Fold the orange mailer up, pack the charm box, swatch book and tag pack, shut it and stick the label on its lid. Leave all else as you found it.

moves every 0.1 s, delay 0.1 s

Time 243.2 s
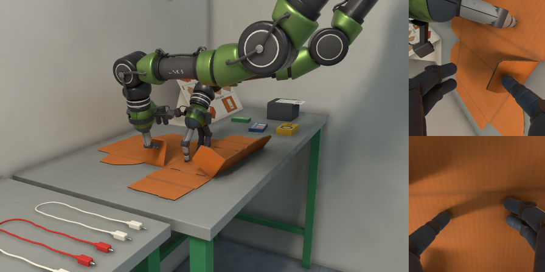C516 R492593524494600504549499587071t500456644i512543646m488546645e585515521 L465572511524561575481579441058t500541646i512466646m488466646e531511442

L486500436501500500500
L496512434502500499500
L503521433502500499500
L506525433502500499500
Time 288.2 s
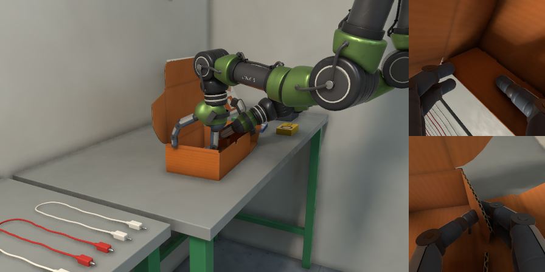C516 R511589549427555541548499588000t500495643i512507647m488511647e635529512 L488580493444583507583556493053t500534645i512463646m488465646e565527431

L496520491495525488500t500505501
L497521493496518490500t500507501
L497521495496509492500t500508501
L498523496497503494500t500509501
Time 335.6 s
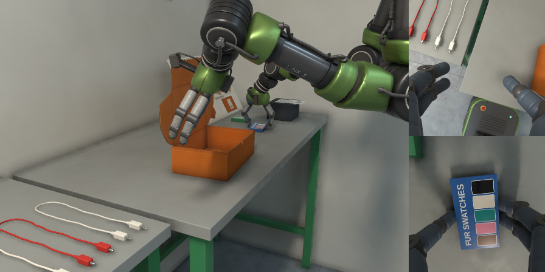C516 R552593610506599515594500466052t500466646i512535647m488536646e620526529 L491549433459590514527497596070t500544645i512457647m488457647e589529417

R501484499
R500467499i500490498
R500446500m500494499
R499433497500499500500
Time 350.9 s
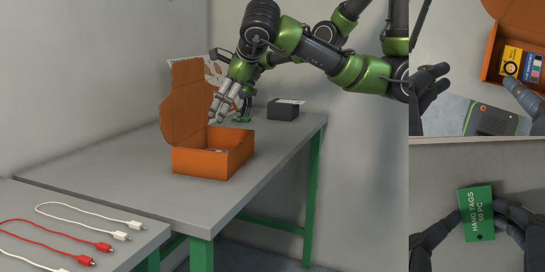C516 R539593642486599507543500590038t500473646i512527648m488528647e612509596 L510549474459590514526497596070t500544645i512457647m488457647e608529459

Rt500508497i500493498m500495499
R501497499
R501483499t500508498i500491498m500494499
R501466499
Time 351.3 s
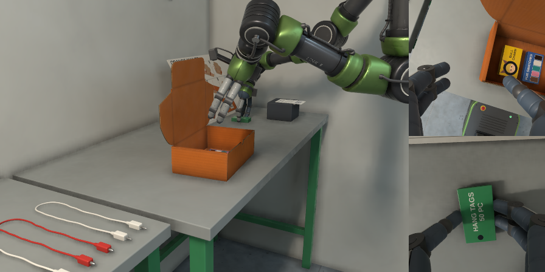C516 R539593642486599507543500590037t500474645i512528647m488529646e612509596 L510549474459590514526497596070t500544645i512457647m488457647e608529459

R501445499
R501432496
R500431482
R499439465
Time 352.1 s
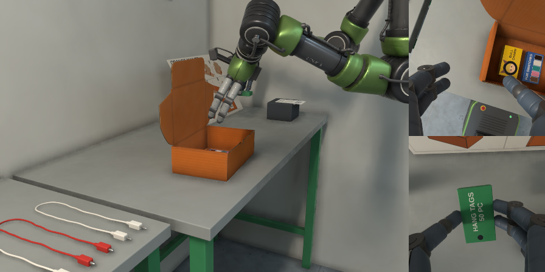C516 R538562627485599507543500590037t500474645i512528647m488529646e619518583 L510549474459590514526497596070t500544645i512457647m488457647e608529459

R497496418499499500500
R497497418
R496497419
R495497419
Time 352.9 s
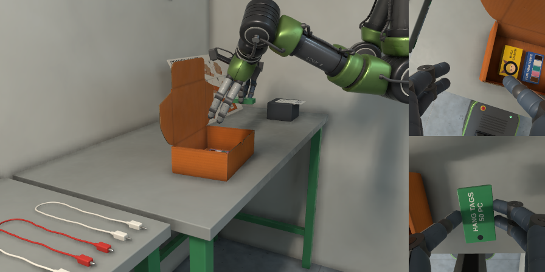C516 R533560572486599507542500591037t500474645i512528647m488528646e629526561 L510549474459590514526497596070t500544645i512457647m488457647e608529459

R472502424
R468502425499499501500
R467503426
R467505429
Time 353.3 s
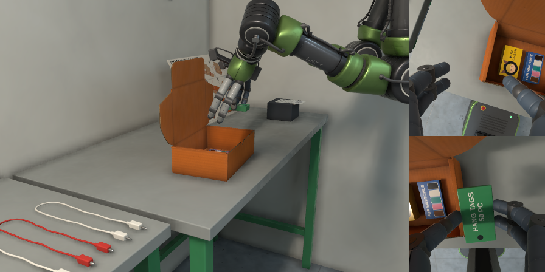C516 R524561547486599507541499591037t500474645i512528647m488528646e624525555 L509549474459590514526497596070t500544645i512457647m488457647e608529459

R473516441
R480526457
R489524476
hold
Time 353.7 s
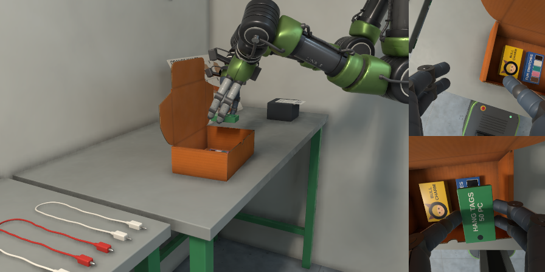C516 R514566526486599507541499591037t500474645i512528647m488528646e615521549 L509549473459590514526497596070t500544645i512457647m488457647e608529459

R499504498
hold
hold
hold
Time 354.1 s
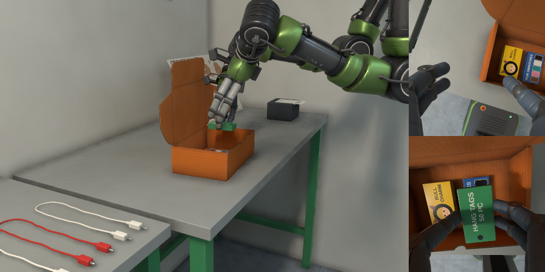C516 R513569523485599507541500591037t500474645i512528647m488528646e614520548 L509549474459590514526497596070t500544645i512457647m488457647e608529459

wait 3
R502499502
hold
R501499501
hold
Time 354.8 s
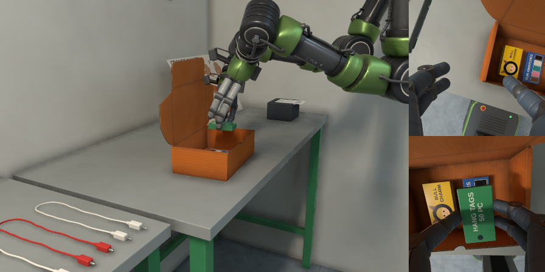C516 R513569523485599506541500591037t500474645i512528647m488528646e614520549 L509549474459590514526497596070t500544645i512457647m488457647e608529459

R501499500
hold
R501508500
R501523499
R501537499
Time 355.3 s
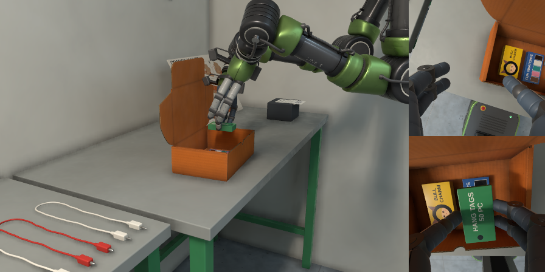C516 R513571523485599506541500591037t500474645i512528647m488528646e614520548 L509549474459590514526497596070t500544645i512457647m488457647e608529459

R501544499
R501541500
R501533500
R502522500
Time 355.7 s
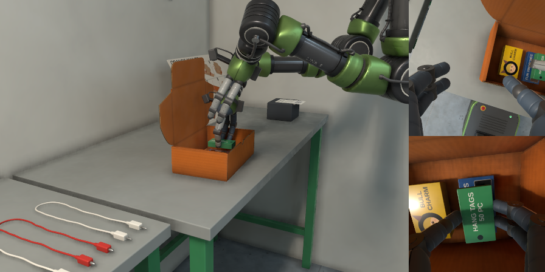C516 R512585523486599507541500591037t500474645i512528647m488528646e613520548 L509549474459590514526497596070t500544645i512457647m488457647e608529459

R502511500
hold
hold
hold
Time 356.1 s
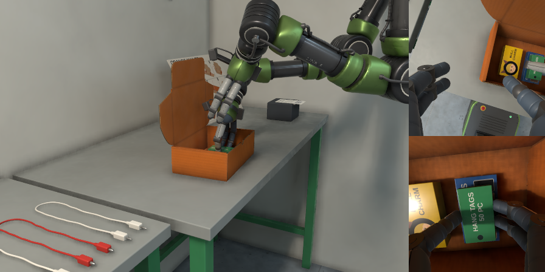C516 R513589523485599506541500591037t500474645i512528647m488528646e613520548 L509549474459590514526497596070t500544645i512457647m488457647e608529459

Rt500506499i500493498m500496499
Rt500502500i500498500m500499500
Rt500499500i500501500m500501500
Rt500498500i500503500m500502500
Rt500497500i500503500m500504500
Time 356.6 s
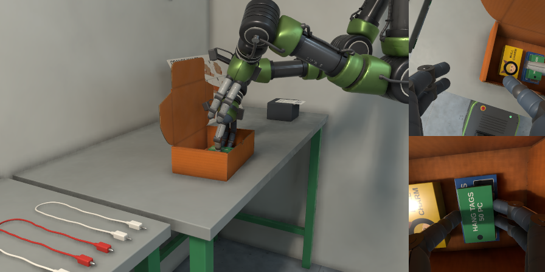C516 R513589523485599506541500591040t500472645i512529647m488530646e613520548 L509549474459590514526497596070t500544645i512457647m488457647e608529459

Ri500503500
Rt500497500m500502500
Rm500499500
R501495501t500498500m500499500
R501474501t500498500
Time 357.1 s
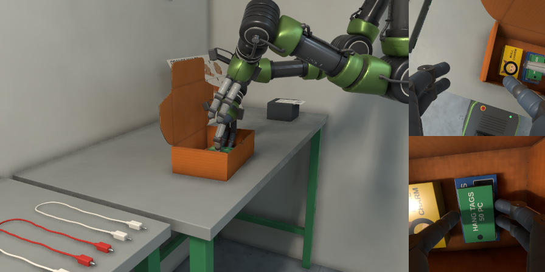C516 R513589523485599506541500591046t500469645i512532647m488532646e613520548 L509549474459590514526497596070t500544645i512457647m488457647e608529459

R502450501500499500500 L501499504501503502500
R504433505 L498499522509516512500
R510431512500497501500 L495500543518531524500
R523447531500492503500 L492500559525542533500
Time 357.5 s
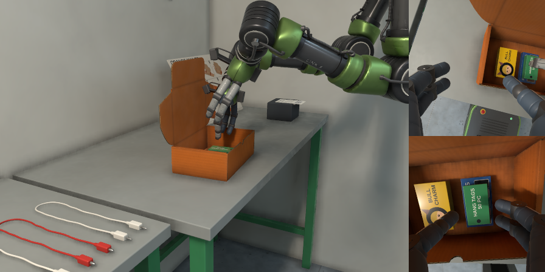C516 R513573524485599506540500592047t500467645i512532647m488532646e614521549 L509549477455586523536494593070t500544645i512457647m488457647e609529459

R536467549500486505500 L491500566528547536500
R546483563499483508500 L490499568530548538500
R550490568498481511500 L489498565529546536500
R552492569496482514500 L493498546521533526500
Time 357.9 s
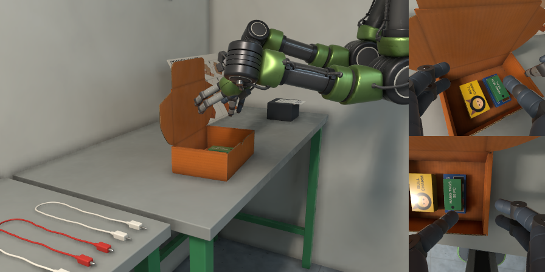C516 R524562539477597503525503597047t500467645i512532647m488532646e624525554 L505549500452551571581494558070t500544645i512457647m488457647e605529458

R552493569496482517500 L497497524
R553493568495483520500
R553492569495484523500 L502498502501502502500
R549492570496485527500
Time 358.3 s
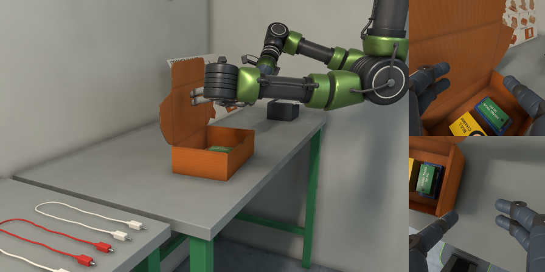C516 R541559562459591491504511599047t500467645i512532647m488532646e642529557 L504548510463532587592502539070t500544645i512457647m488457647e595529458

R541491573497486531500
R524488575498488537500
R505485576499491541500
R485482574501492543500
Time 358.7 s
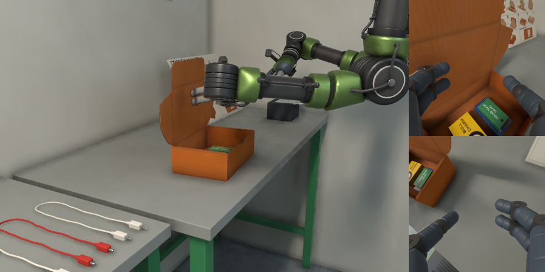C516 R552555586431570479483513598047t500467645i512532647m488532646e651529556 L504548510463532587592503539070t500544645i512457647m488457647e595529458

R472481568502493541500
R476485548503496529500
R487490526502498516500
hold
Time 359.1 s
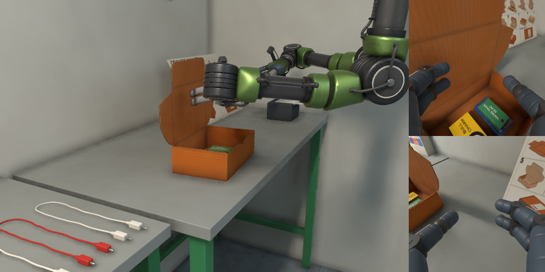C516 R544549606411536474472502596047t500467645i512532647m488532646e642527568 L504548510463532587592503539070t500544645i512457647m488457647e595529458

hold
R501499499
hold
B499504501
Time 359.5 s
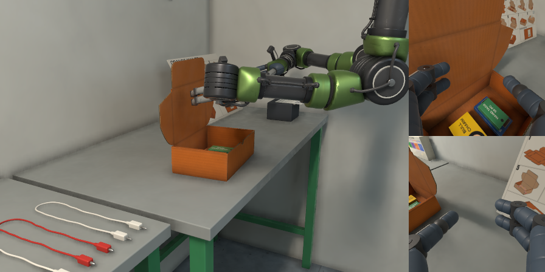C516 R543548607410534474472500596047t500467645i512532647m488532646e641527570 L504548510463532587592503539070t500544645i512457647m488457647e595529458

B498515505
B496530511
B493543516
B491551519
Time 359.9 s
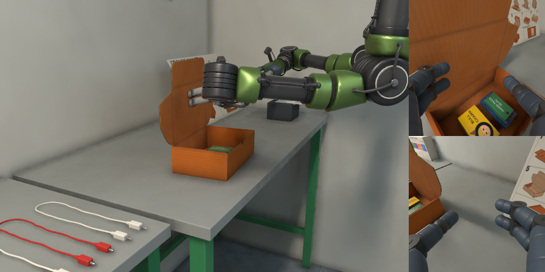C516 R538549599410534471470501595047t500467645i512532647m488532646e637527564 L501548500461533586591503541070t500544645i512457647m488457647e593529451

B491554520
B492551519
B494542516
B496528511
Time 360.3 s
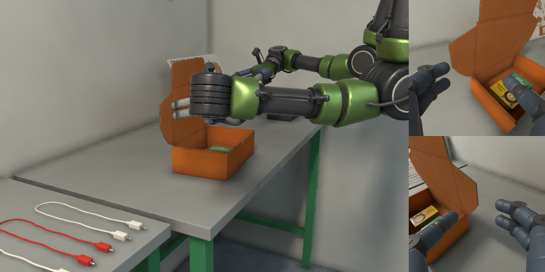C516 R524548567412534467464500593047t500467645i512532647m488532646e626527542 L493548467456532584589502546070t500544645i512457647m488457647e588529426

B498512505
hold
hold
hold
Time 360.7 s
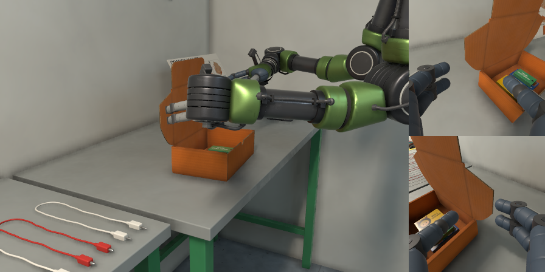C516 R522548562413534465463500593047t500467645i512532647m488532646e622527534 L492548461455532583588503547070t500544645i512457647m488457647e587529418

hold
hold
hold
hold
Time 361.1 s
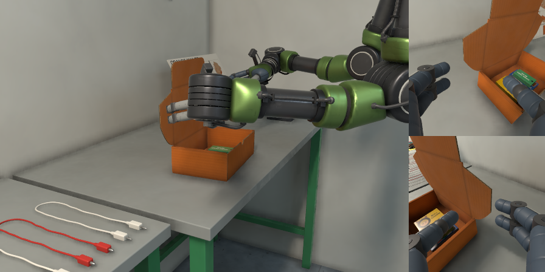C516 R522548562413534465463500593047t500467645i512532647m488532646e623527535 L492548461455532583588503547070t500544645i512457647m488457647e587529418

hold
hold
hold
hold
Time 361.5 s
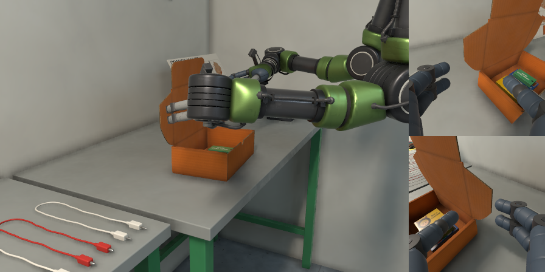C516 R522548562413534465463500593047t500467645i512532647m488532646e622527534 L492548461455532583588503547070t500544645i512457647m488457647e587529418

hold
R492503497t500501500i500499500 L484503516500504499500t500493500i500506500m500507500
R483507496t500503500i500497500m500498500 L468506533500508498500t500488500i500512500m500512500
R476510495m500497500 L459509544499510497500t500488500m500512500
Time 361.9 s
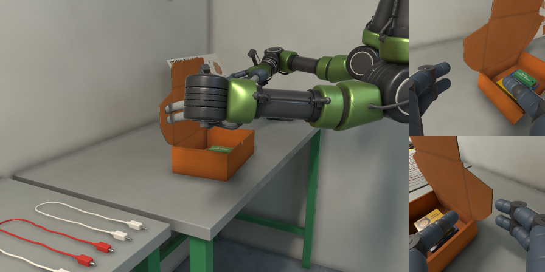C516 R521549562413534465463500593047t500467645i512532647m488532646e622527535 L489549464456532584589502545064t500541645i512459647m488460647e586529418

R474511495t500502500m500498500 L461510545499509497500t500497500i500503500m500502500
R474511494t500505499i500495499m500496499 L471511541t500493499i500506499m500506499
R475511494t500501500i500499500m500499500 L481511536t500497500i500504500m500504500
R476510493t500504500i500497500m500497500 L487511533t500494499i500506499m500506499
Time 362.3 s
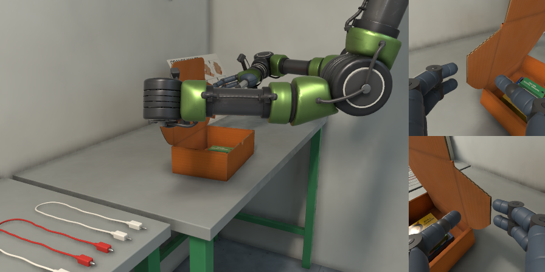C516 R511553560413534465463500593039t500471645i512528646m488528646e618526537 L477553479466534587593500537046t500531645i512468647m488468646e567526419

R477509494t500499501i500501501m500500501 L489510531t500485496i500513497m500513497
R483507495 L493507522t500497500i500503500m500503500
Ri500501500 L496504512t500503502i500499501m500498501
R497501499
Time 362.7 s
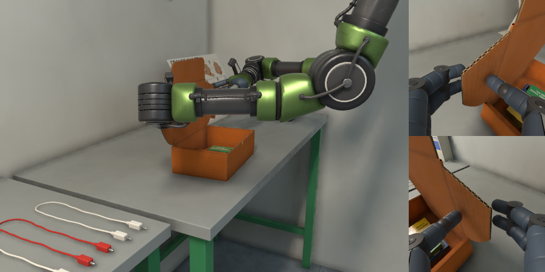C516 R504556559413534465463500593039t500471646i512528647m488528647e612524539 L473556488466534587593500537029t500522644i512476646m488477645e561524422

R500499499501500500500 Lt500506502
Lt500503500m500499500
Lt500501500
R501499500
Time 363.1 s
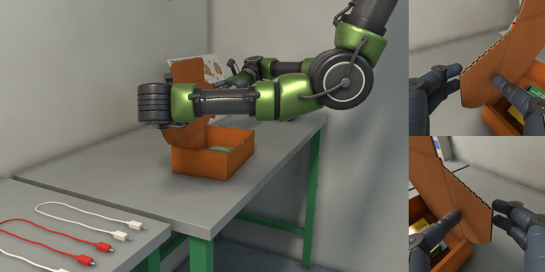C516 R503556558413534466463500593040t500471646i512528647m488528647e612524540 L473556489466534587593500537040t500530646i512473647m488472647e561524422

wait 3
L501498499
hold
hold
L501499500
hold
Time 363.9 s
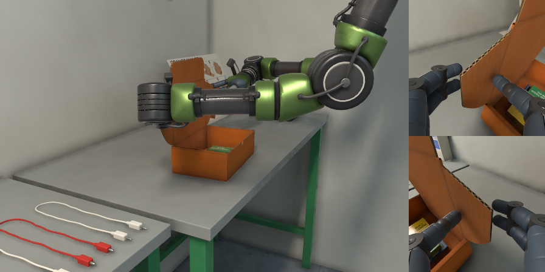C516 R503556558413534466463500593040t500471646i512528647m488528647e612524540 L473556489466534587593500537040t500529646i512473647m488473646e561524422

hold
R503499497500502500500t500506500i500495500m500495500 L504499500500499500500t500494500i500505500m500505500
R505499495500503500500 L507499500500498500500
R506499493500503500500i500495500m500495500 L510499500500497500500t500494500i500505500
R507499493500503500500t500506500i500495500m500495500 L511499500500497500500t500494500i500506500m500505500
R506499493500503500500t500506500i500495500m500495500 L510499501500497500500t500494500i500505500m500505500
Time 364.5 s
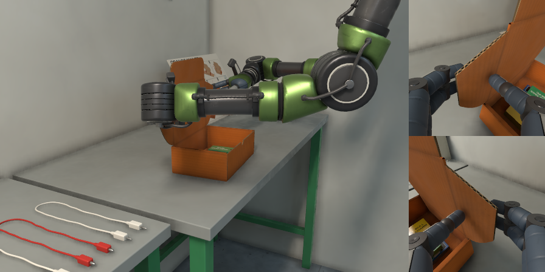C516 R504556557412535468465500594030t500476646i512524647m488524647e614525538 L474556489464535587592500538030t500524646i512477647m488477646e563525422

R506499493500504500500t500506500i500495500m500495500 L509499501500497500500t500494500i500506500m500505500
R506500493500504500500t500506500i500495500m500494500 L509500501500496500500t500494500i500506500m500505500
R506499493500504501500t500506500i500495500m500494500 L510500500501496501500t500494500i500506500m500499500
R507500492500503501500t500506500i500495500m500500499 L511500500501496500500t500494500i500506500
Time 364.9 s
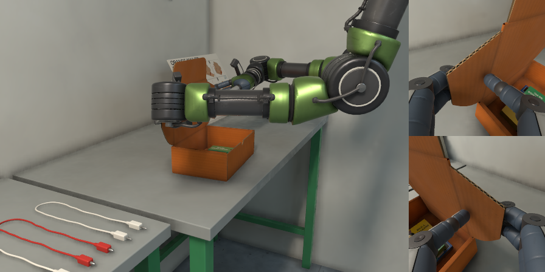C516 R506556555411535471469500595018t500483646i512518647m488519647e618526534 L477556489461535585591500542018t500517646i512483647m488481647e568526422

R507499492500503500500t500506500i500495500 L510499500500497500500t500494500i500506500
R507499492500503500500t500500499i500495500 L510499501500497500500t500497499i500502499m500503499
R506499491500505500500t500501500i500499500m500499500 L510499502500495501500t500492496i500507497m500508498
R504500488500515500500t500506498i500496498m500494499 L512500505500485500500t500488493i500511495m500512496
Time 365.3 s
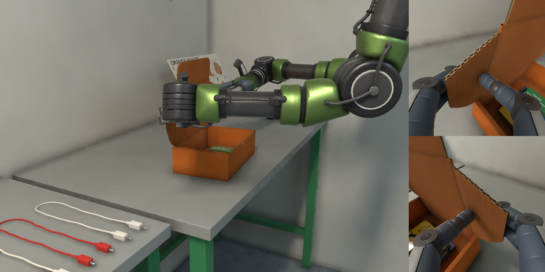C516 R508556553410535475473500596010t500489646i512513647m488519646e621527531 L480556489457534584589500546011t500511646i512488647m488480647e573527421

R503500484500526500500t500513495i500492496m500489497 L514500509500473500500t500487493i500512495m500512496
R503500480500535502500t500515493i500488495m500486496 L517500511501465501500m500511497
R504500478500538503500m500488496 L519500513502462503500t500492497i500510496m500511497
R503501476501537506500t500507497i500489496m500487495 L520501514504463505500t500494498
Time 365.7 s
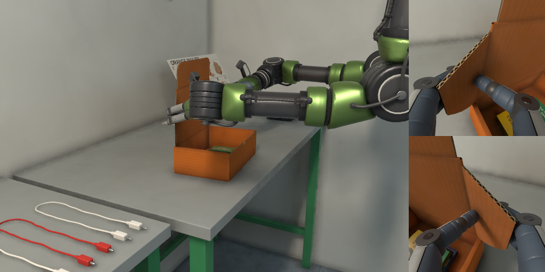C516 R508556549406535497496499600000t500496642i512511645m488516646e633529522 L483556491438535571575500566000t500504642i512491645m488484645e588529419

R503503475502533509500t500504499i500487495m500486495 L521503516505467507500t500497499i500513494m500511496
R507507476503524513500t500502500i500484494 L522507511507477511500t500498500i500516493
R512512480505514516500t500503498i500483492m500489496 L523512505508487515500
R517517484507506517500t500505497i500482492m500492497 L523517499508494517500t500496498m500507497
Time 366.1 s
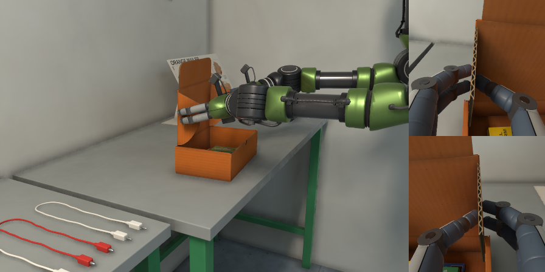C516 R509557543409526534535500594000t500497643i512514647m488513645e647528516 L488557495414526544545500589000t500503642i512487647m488487645e602528412

R518521487508502517500i500483493 L522521496508498517500i500516493m500505498
R518523489507500516500i500484494 L520523494507499516500i500515494
R516525491506500514500t500509495i500485495 L517525494506500514500t500492496i500515495m500506498
R513526493505500512500 L513526495505500512500
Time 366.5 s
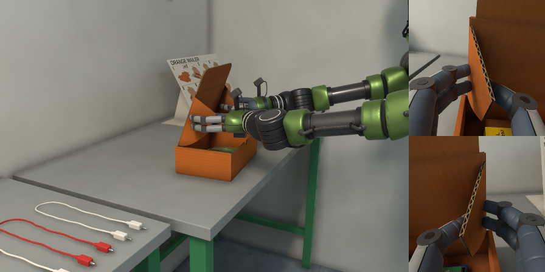C516 R515561539408505540540500592000t500496643i512516647m488512645e652528516 L496561493409504540540500592000t500504643i512485647m488488645e605528409

R510525495505500510500 L510525495504500510500t500493496
R506518497503500507500 L506517497503500507500i500516494m500507497
Rt500507496 L504509499
hold
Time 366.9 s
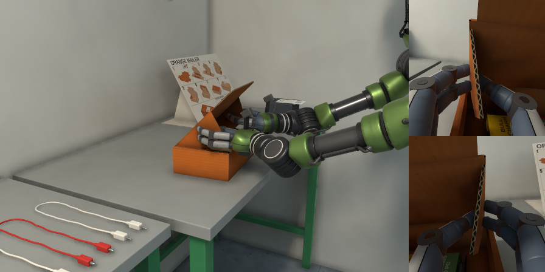C516 R520568537409491540541500591000t500497642i512515647m488512645e650528517 L499568491409491539540499592000t500503642i512485647m488488645e603528410

hold
R500501498
hold
Rt500504498i500492498m500496499
R500501498t500501500i500499500m500499500 Lm500508497
Rt500498500i500501500m500501500
R501500498t500497500i500502500m500502500
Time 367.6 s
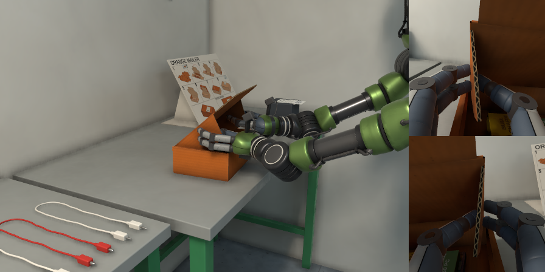C516 R520569537409490540541500591000t500497642i512516647m488513646e649528517 L500569491409489539539499592000t500503642i512486646m488488645e603528411

R514500493t500495500i500502499m500503499 Lt500494497
R536500483t500487501i500505499m500507499 Li500514495
R555494473502499496500t500478502i500514498m500517499 Li500513496
R563483467505498490500t500471503i500524498m500528500 Li500512496
